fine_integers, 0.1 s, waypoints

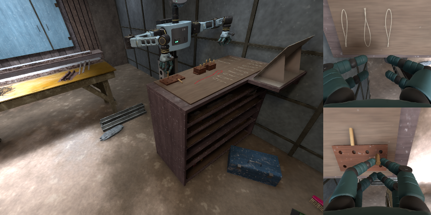R 401 -364 988, 1 0 -100, 0 -100 0, 6, tips 18 -9 131, 19 13 131, -19 5 130, -19 -6 130. L 343 357 1025, 0 0 -100, 0 -100 0, 34, tips 19 25 109, 19 -25 110, -19 -25 110, -19 25 110. Base. Camera 1301 -957 1403, -71 41 -57, 55 83 -8
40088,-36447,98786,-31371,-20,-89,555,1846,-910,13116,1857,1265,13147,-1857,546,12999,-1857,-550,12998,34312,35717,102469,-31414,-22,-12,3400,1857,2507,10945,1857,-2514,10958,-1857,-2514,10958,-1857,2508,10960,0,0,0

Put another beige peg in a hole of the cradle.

39989,-25631,100786,-31403,-4,84,0,1849,213,12646,1857,-577,12323,-1857,-748,12323,-1857,743,12323,34369,35808,102425,-31436,-127,-40,3430,1857,2504,10953,1857,-2542,10969,-1857,-2542,10969,-1857,2536,10972,-21,-2,0
